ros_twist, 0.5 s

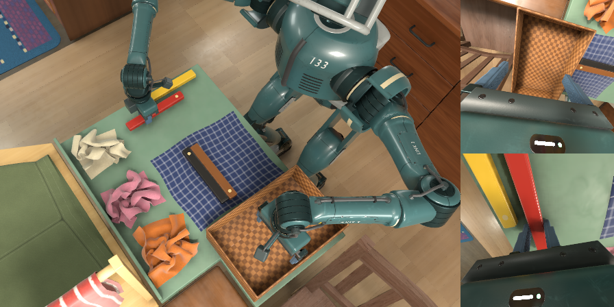R 493 -226 15, 1 0 -100, 1 100 0, 26. L 460 328 205, 0 0 -100, 0 -100 0, 110. Base. Camera 734 437 1212, -28 -31 -91, -79 61 4

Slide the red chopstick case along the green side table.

right_twist: {linear: {x: -0.089, y: 0.007, z: 0.002}, angular: {x: 0.01, y: 0.01, z: 0.00}}
right_gripper: {position: 0.023}
left_twist: {linear: {x: 0.000, y: 0.000, z: 0.000}, angular: {x: 0.00, y: 0.00, z: 0.00}}
left_gripper: {position: 0.110}
cmd_vel: {linear: {x: 0.000, y: 0.000}, angular: {z: 0.000}}
